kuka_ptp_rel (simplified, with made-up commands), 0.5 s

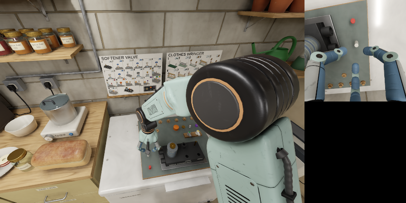R joints -22 21 114 -4 40 -27, 400 165 110, 0 0 -100, 62 79 0, 41, tips 0 -29 147, 25 14 147, -24 15 147. Torso joints 291. Base. Camera 56 197 704, 77 -12 -63, -15 -99 0

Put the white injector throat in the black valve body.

PTP_REL {A1 -0.36, A2 2.93, A3 0.43, A4 -0.98, A5 -3.55, A6 -5.89}
GRIP(41.3)
